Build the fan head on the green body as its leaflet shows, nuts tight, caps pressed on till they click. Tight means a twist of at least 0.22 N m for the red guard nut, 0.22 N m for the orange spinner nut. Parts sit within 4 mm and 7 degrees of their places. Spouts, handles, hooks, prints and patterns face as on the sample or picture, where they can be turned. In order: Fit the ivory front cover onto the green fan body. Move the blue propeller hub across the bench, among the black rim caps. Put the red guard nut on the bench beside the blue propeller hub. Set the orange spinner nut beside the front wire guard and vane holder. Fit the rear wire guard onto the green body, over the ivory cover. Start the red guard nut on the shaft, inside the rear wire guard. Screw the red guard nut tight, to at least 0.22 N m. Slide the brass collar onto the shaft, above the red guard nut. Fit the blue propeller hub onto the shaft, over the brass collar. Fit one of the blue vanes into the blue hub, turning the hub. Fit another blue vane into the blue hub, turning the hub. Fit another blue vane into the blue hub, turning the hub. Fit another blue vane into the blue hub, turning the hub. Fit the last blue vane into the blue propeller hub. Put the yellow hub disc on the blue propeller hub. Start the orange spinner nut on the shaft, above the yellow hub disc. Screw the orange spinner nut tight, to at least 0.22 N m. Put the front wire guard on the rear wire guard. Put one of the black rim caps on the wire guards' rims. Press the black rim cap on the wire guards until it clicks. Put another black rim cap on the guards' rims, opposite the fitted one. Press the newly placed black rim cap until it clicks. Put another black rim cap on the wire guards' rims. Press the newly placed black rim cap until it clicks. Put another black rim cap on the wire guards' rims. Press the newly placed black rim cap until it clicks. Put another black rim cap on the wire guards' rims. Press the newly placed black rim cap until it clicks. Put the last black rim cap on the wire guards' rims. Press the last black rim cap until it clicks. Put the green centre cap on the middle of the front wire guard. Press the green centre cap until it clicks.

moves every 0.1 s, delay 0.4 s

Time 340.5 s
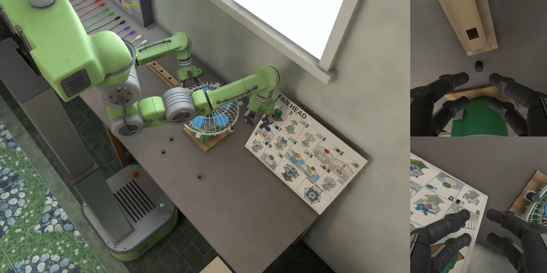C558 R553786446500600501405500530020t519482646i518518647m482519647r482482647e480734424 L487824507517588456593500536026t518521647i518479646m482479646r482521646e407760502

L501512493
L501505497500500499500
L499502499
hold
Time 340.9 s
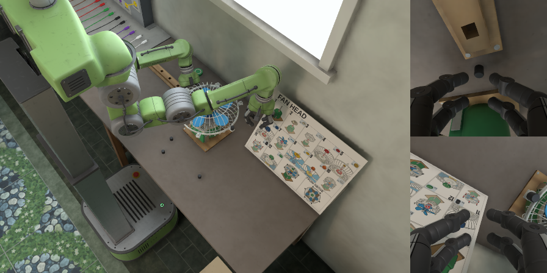C558 R553786446500600501405500530020t519482646i518518647m482519647r482482647e480734424 L489832503516588456593501536026t518521647i518479646m482479646r482521646e408762501

hold
Lt500494500i500505500m500505500r500495500
Lt500490500i500510500m500510500r500490500
Lt500497499i500504499m500504499r500496499
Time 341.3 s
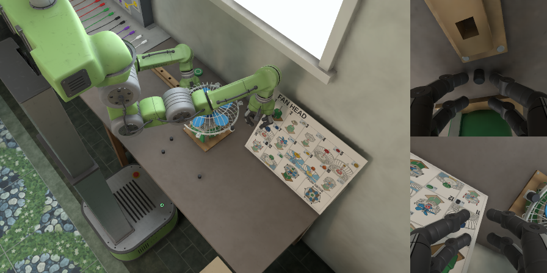C558 R553786446500600501405500530020t519482646i518518647m482519647r482482647e480734424 L489835501517588456593500536026t518521647i518479646m482479646r482521646e409762501

Lt500493497i500510496m500511496r500489496
Lt500490496i500514495m500513495r500487495
Lt500494498i500507498m500507498r500494498
Lm500501500r500499500
hold
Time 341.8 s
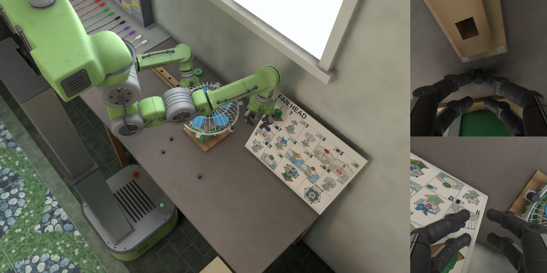C558 R553786446500600501405500530020t519482646i518518647m482519647r482482647e480734424 L489835501517588456593500536014t518515646i518485646m482486646r482514646e409762501

Li500507498
hold
hold
L498495502
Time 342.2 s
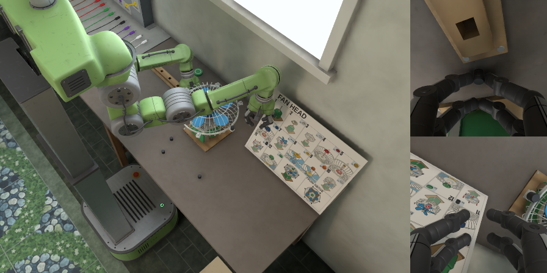C558 R553786446500600501405500530020t519482646i518518647m482519647r482482647e480734424 L489835501517588456593500536011t518513646i518486646m482493644r482508643e409762501

L496490504
L491484506
L483480506
L468480500500500501500i500509497m500502500r500498500
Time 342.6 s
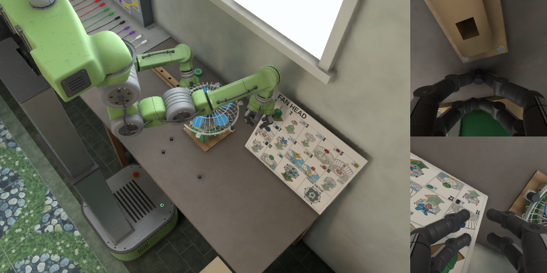C558 R553786446500600501405500530020t519482646i518518647m482519647r482482647e480734424 L489835501517588456593500536011t518513646i518486646m482493644r482508643e409762501

L454485493t500494498i500511496m500504499r500496499
L452497489t500492498i500513495m500506498r500494498
R498498500 L460507489499500501500t500490497i500514494m500507497r500493497
L475515493t500489495i500515493m500509496r500491496
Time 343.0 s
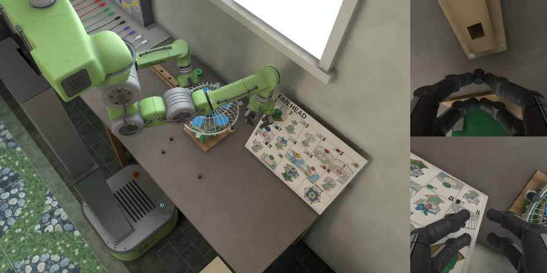C558 R554786446500600501405500530020t519482646i518518647m482519647r482482647e480734424 L485828504517588456593500536011t518513646i518486646m482493644r482508643e402763499

L489518497t500488494i500516492m500509495r500491495
L498513500500501501500t500486494i500519492m500511494r500489495
Lm500512495
Lr500488495
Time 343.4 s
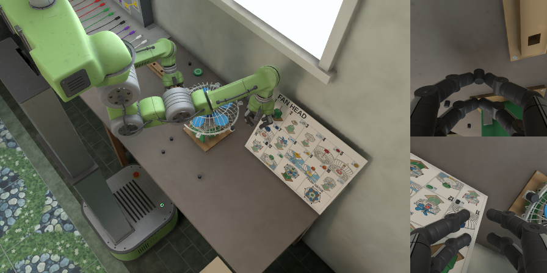C558 R553786446500600501405500530020t519482646i518518647m482519647r482482647e480734424 L468828500517588456593501537010t518513646i518487646m482494644r482506643e388765493

hold
hold
hold
L499501500
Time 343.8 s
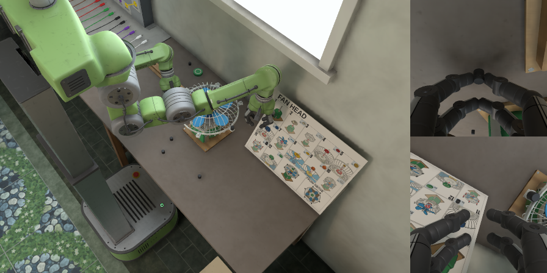C558 R554786446500600501405500530020t519482646i518518647m482519647r482482647e480734424 L467832500515589456593502536009t518512646i518487646m482495644r482506643e388766493

L499503500500500499500
L499504500501499499500
L498504500
L498504499
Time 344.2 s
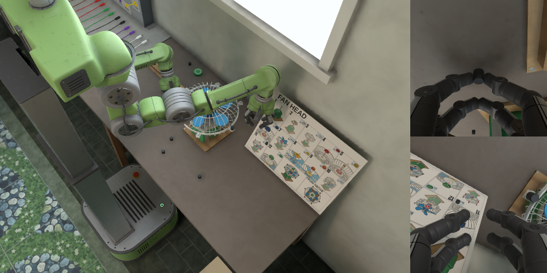C558 R553786446500600501405500530020t519482646i518518647m482519647r482482647e480734424 L466832499515589456593502536009t518512646i518487646m482495644r482506644e388766493

L499504499
L499503500
hold
L499500500
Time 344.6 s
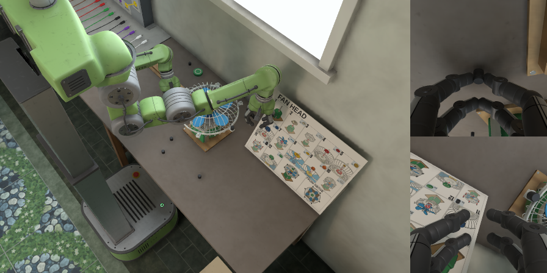C558 R553786446500600501405500530020t519482646i518518647m482519647r482482647e480734424 L466834500516589457593501537009t518512646i518487646m482495644r482506644e387767493

hold
hold
Lt500493497i500511496m500506497r500494497
Lt500499500i500501500m500501500r500499500
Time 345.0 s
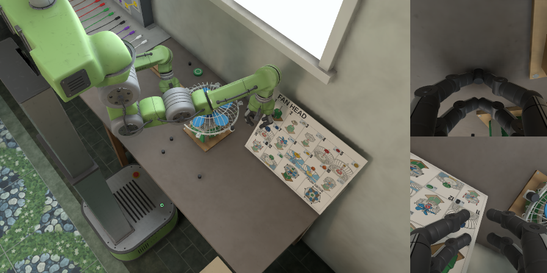C558 R553786446500600501405500530020t519482646i518518647m482519647r482482647e480734424 L466835499516589457593501537009t518512646i518487646m482495644r482506644e387767493

Lt500501500i500499500m500499500r500501500
Lt500502500i500499500m500499500r500501500
Lt500502500i500499500m500498500r500502500
L499500500t500503500i500498500m500497500r500503500
Lt500506500i500494500m500491501r500508501
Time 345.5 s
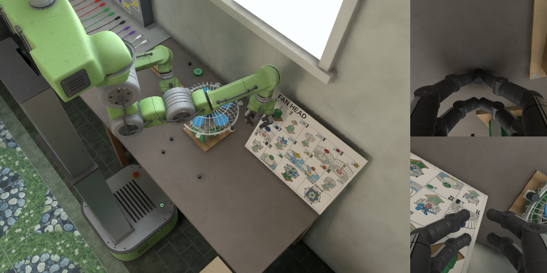C558 R553786446500600501405500530020t519482646i518518647m482519647r482482647e480734424 L466835499516589457593501537012t518513647i518485647m482494645r482507644e387767493

Lt500507500i500493500m500490502r500509502
Lt500506500i500493500m500491502r500508502
Lt500504500i500494500m500495501r500505501
L499500500501500500500
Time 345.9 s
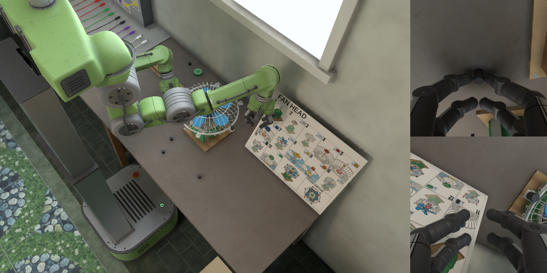C558 R553786446500600501405500530020t519482646i518518647m482519647r482482647e480734424 L466835499516589457593501537018t518517646i518483646m482489645r482511645e387767493

L498500500503500500500t500500501i500499500m500498500r500502500
L498500499507500502500t500498500i500504499m500504499r500496499
L498501497512500504500t500494498i500510498m500509497r500491497
L500501497514500505500t500491497i500514497m500513496r500487496
